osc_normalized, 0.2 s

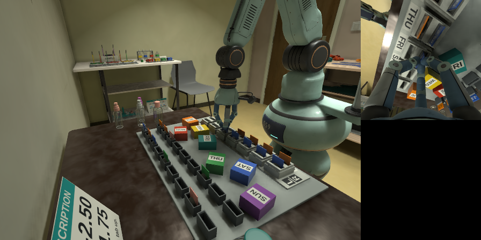R 320 53 69, 0 2 -100, 97 23 0, 0, tips 0 -9 147, 5 4 147, -7 4 146. Base. Camera 607 656 376, -17 -90 -40, -98 19 -3

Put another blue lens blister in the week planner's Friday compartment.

[-0.002, 0.000, 0.009, 0.000, 0.000, 0.000, 1.00, 0.000, -0.057, 0.025, 0.069, 0.038, 0.038, -0.063, 0.044, 0.032, 0.000, 0.000, 0.000]
